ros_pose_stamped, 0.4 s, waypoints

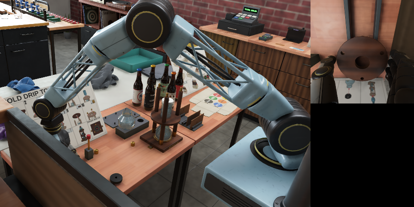R 686 425 33, 0 1 -100, 0 100 1, 152, tips 0 -90 176, 30 88 178, 0 88 179, -30 87 179. Base. Camera -95 791 772, 58 -67 -46, -72 -69 10
pose: {position: {x: 0.6860, y: 0.4249, z: 0.0330}, orientation: {x: 0.001, y: -1.000, z: -0.004, w: 0.001}}
gripper: {position: 0.1523}
thumb: {thumb_x: 0.0000, thumb_y: -0.0898, thumb_z: 0.1764}
index: {index_x: 0.0303, index_y: 0.0883, index_z: 0.1784}
middle: {middle_x: 0.0000, middle_y: 0.0882, middle_z: 0.1786}
ring: {ring_x: -0.0303, ring_y: 0.0872, ring_z: 0.1786}
base: {forward: 0.0000, left: 0.0000, turn_left: 0.000}

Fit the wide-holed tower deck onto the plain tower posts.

pose: {position: {x: 0.6858, y: 0.4249, z: 0.0330}, orientation: {x: 0.001, y: -1.000, z: -0.003, w: 0.001}}
gripper: {position: 0.1394}
thumb: {thumb_x: 0.0000, thumb_y: -0.0828, thumb_z: 0.1763}
index: {index_x: 0.0303, index_y: 0.0769, index_z: 0.1781}
middle: {middle_x: 0.0000, middle_y: 0.0802, middle_z: 0.1784}
ring: {ring_x: -0.0303, ring_y: 0.0773, ring_z: 0.1781}
base: {forward: -0.0002, left: 0.0000, turn_left: 0.000}
